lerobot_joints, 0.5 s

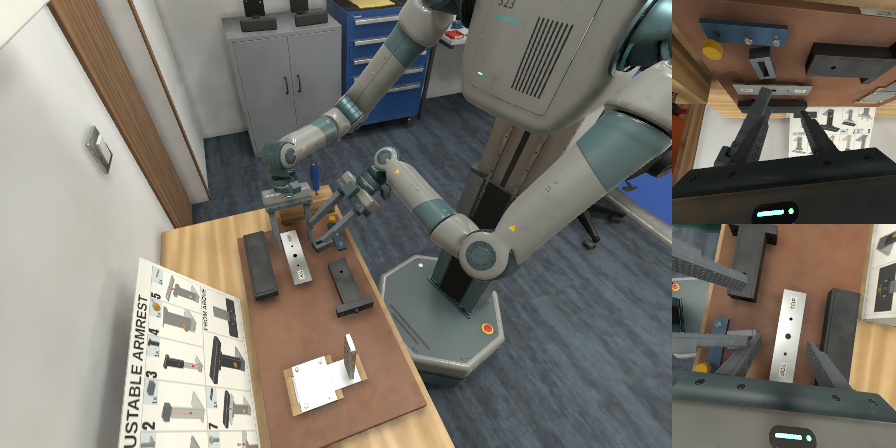R joints 16 29 -23 99 -132 86 -51, 547 -229 76, 11 33 -94, 97 -24 3, 83. L joints 33 -2 -91 97 -21 -93 89, 489 -178 140, 79 -11 -60, 8 99 -8, 60. Torso joints 906. Base. Camera 782 343 809, -37 -56 -74, -83 56 -1
{"right_j1.pos": 15.7, "right_j2.pos": 29.1, "right_j3.pos": -22.9, "right_j4.pos": 98.5, "right_j5.pos": -132.3, "right_j6.pos": 86.5, "right_j7.pos": -50.7, "right_grip.pos": 65, "left_j1.pos": 32.6, "left_j2.pos": -2.4, "left_j3.pos": -91.3, "left_j4.pos": 96.8, "left_j5.pos": -20.6, "left_j6.pos": -92.8, "left_j7.pos": 88.9, "left_grip.pos": 47, "t1.pos": 906.0, "forward.pos": 0.0, "left.pos": 0.0, "turn_left.pos": 0.0}

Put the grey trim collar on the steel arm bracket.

{"right_j1.pos": 18.4, "right_j2.pos": 28.2, "right_j3.pos": -22.8, "right_j4.pos": 97.3, "right_j5.pos": -131.0, "right_j6.pos": 89.0, "right_j7.pos": -48.5, "right_grip.pos": 61, "left_j1.pos": 28.6, "left_j2.pos": -9.6, "left_j3.pos": -91.5, "left_j4.pos": 79.1, "left_j5.pos": -14.9, "left_j6.pos": -88.4, "left_j7.pos": 89.0, "left_grip.pos": 49, "t1.pos": 906.1, "forward.pos": -0.1, "left.pos": 0.0, "turn_left.pos": 0.0}
